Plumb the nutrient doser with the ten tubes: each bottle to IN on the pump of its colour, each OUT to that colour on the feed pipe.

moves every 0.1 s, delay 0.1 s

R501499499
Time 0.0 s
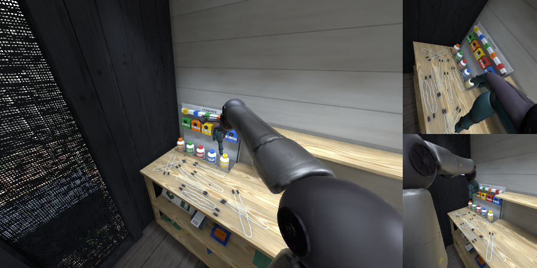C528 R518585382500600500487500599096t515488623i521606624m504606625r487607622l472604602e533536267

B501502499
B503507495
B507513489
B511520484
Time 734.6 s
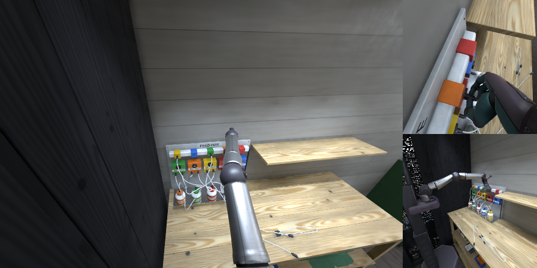C528 R546652453453579539587550503001t516535606i518557608m507545563r490543556l478542551e529595342

hold
hold
R499498502500501500500
R499498503499501500500
hold
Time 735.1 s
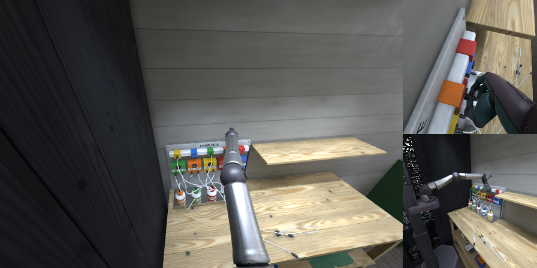C528 R546652453453579539587550502001t516535606i518557608m507545563r490543556l478542551e529596343

R499498503500500500500
R500499500503495500500
R502500497506491501500t504516491i504483489
R502500496506491501500t501506498i501494497
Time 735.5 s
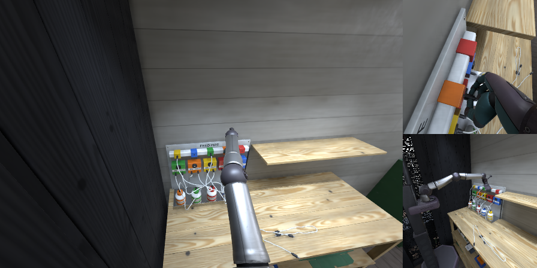C528 R546652453453579539587550504001t516535606i518557608m507545563r490543556l478542551e529596343

Rt499499500i500501500
Rt499497500i500503500
Rt499496501i500504500
Rt499497500
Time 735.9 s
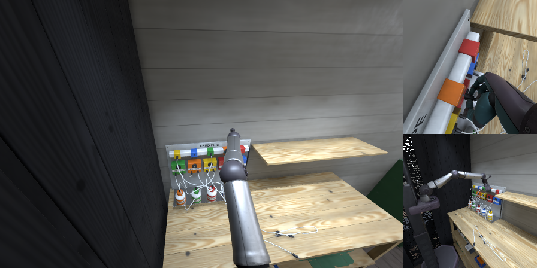C528 R546652452449577539586550512005t516532606i518559608m507545563r490543556l478542551e528590340

R500499497t500498499
R501499491501501500500t501501499i500502500m500499504r500499502l500499501
R501499485502501501500m500500506r500498506l501498505
R500499485t501502500m500500506r500498504l500498504
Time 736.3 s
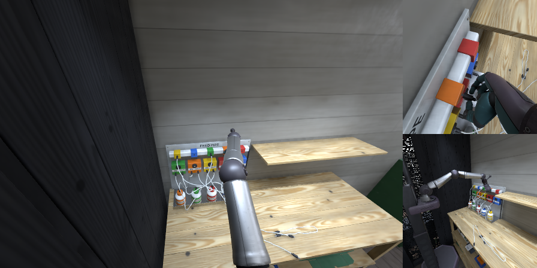C528 R546653451450577540586550512007t516530606i518562608m507544565r490543557l478541551e527589339

R500499490t501501500m499500506
Ri500500499m499499505r500498504l501498503
Rm500499504
Rl501499503
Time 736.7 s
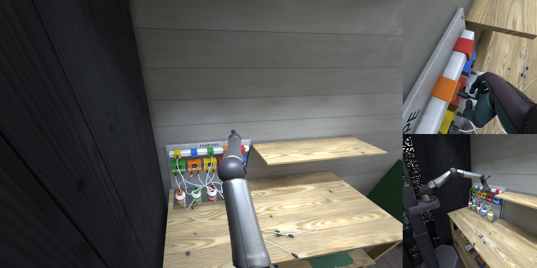C528 R546652448449576541585551512006t517532606i518563608m506543572r490540562l479539556e525584337

Rr500500502
Rm500500501
Rr500501502l500501501
Rt500504500i500496500l500501501
hold
Rt500504500i500495500
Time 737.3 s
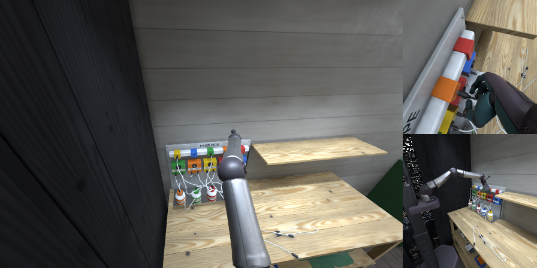C528 R546652448449576541585551512005t517532606i518562607m506543574r490540566l479539559e525584337

Ri500495500
Ri500495500
Rt500496500i500495500
Rt501500499i501498499
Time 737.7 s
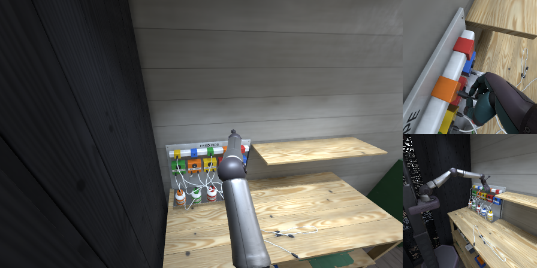C528 R546652448449576541585551512000t517536606i519556608m506543574r490540566l479539559e525584337

Rt502509495i502491494m500500498r500500498l500500498
Rt502517491i503486490m500500497r500500497
Rt502517490i503484489m500500497l501500497
Rt502517490m500500497r500500497
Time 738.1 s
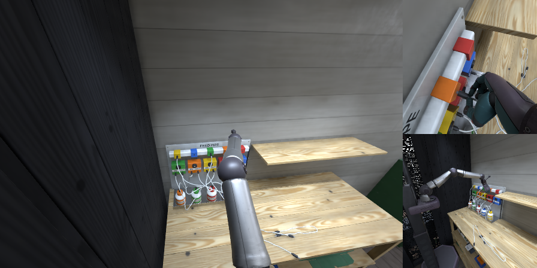C528 R546652448449576541585551512000t518537605i519554607m507543573r490540565l478539558e525584337

Rm500500497r500500497l501501498
Rt502517490i503483489m500500497l501501498
Rm500500497r500500497l500500498
Rt502518489m500500497l500500498
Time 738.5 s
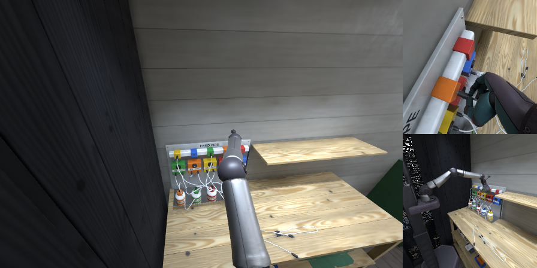C528 R546652448449576541585551512000t518537606i519554608m507543569r490540561l479540555e525584337

Ri504482488m500500497r500500497l500500498
Rt503521486i505479484m500500497l500501498
R500499501t504526481i506475479r500501498
R500499502t504527480i506475478m500501498l500501499
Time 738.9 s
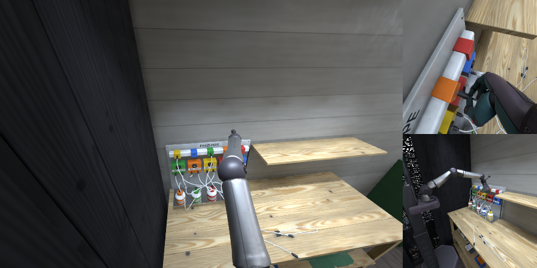C528 R546652448449576541585551512000t518537606i519554609m507543565r491540558l479540553e525584337

R500498505r499501499l500501499
R499498508t505527479i507474477r499501499
R499497510m500501499
R499497512r500501499
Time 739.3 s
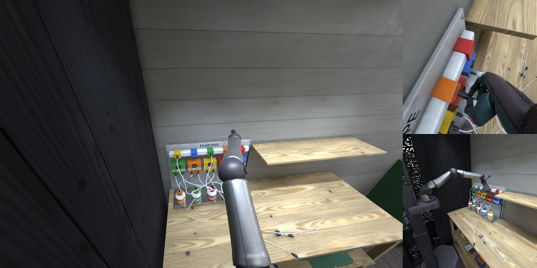C528 R546652449449576540585551511000t517539606i519555609m507544563r490541557l478541551e526585338

R499496512r500501499
hold
hold
R499498507501500500500
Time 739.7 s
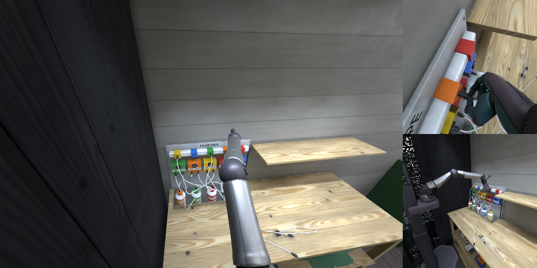C528 R546652451449576540585551511000t517539606i519555609m507545563r490542556l478542551e527587340

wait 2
R499499501t505525481i507474478
R499500495t504524482i506475479
R499500494t503517488i504482486m500499503r500500502l500500501
R500500494t501503497i501498495m500498507r500499504l501498503
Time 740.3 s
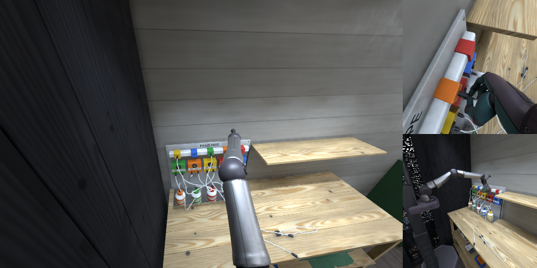C528 R546652450449576541585551511000t517539606i519555609m507545563r490542556l478542551e526586339

Rt500490501i499510499m500499507r500499506l501498507
Rt500487502i498513499m500500506r500499504
Rt499486502i498513500m500500503
Rt500494500i499506500m500500504r500500502l500500502
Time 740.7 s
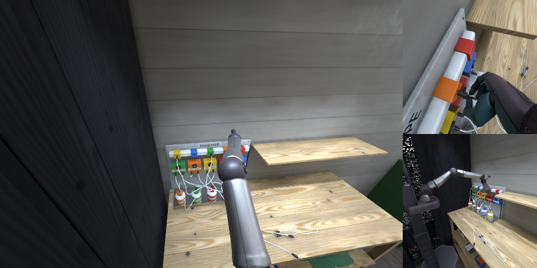C528 R546652448449576541585551512006t517532607i518562608m507544570r490541562l479539557e525584337

Rt500500499i500501500l500500502
R501499498i500498500r500500502
R503496496r500500502
R506491492i500499500
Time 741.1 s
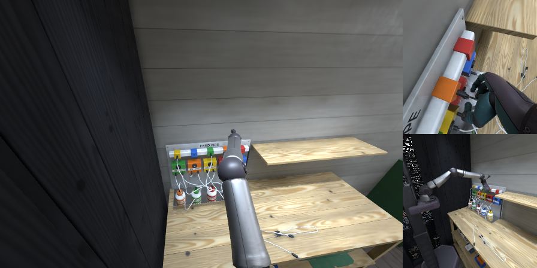C528 R546652448449576541585551512014t517527607i517568608m507544574r490541564l479539559e525584337

R510485484r500499501
R514481474r500499501
R516481461
R517482449
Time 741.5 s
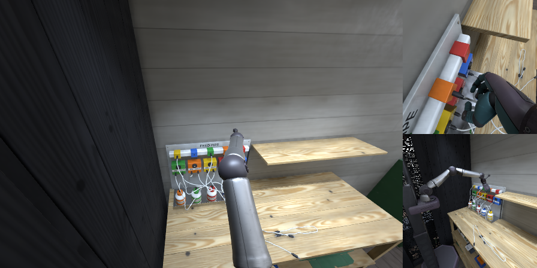C528 R549648444449576541585551512013t517527607i517567608m507544574r490540565l479539560e525578333

R514483443
R511484441e493458461
R509484441
R508485442
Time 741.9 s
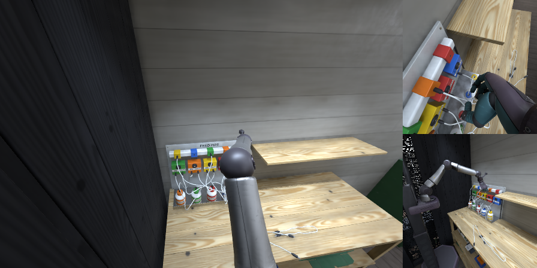C528 R554642427449576541585551512013t517527607i517567608m507544574r490540566l479539560e524562322

R508484442
R508484442
R508484442
R508485442
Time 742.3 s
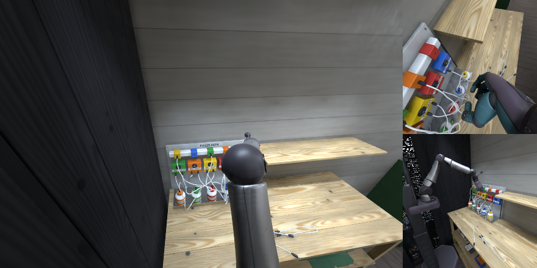C528 R556637408449576541585551512013t517527607i517567608m507544574r490540566l479539560e523550307

R507485442
R508485445
R505489460
hold
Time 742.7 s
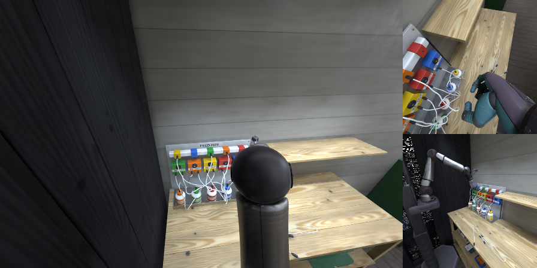C528 R559632389449576541585551512013t517527607i517567608m507544574r490540566l479539560e525542291

hold
hold
hold
R501499499
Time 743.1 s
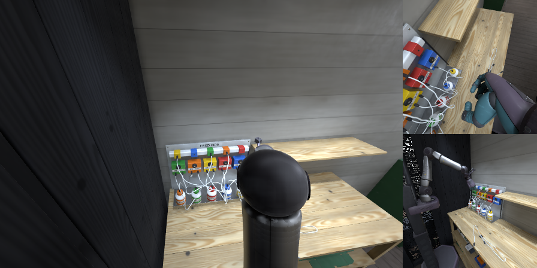C528 R559631384449576541585551512013t517527607i517567608m507544574r490540566l479539560e525540286

B500497500
B500488500
B500475500
B500463500
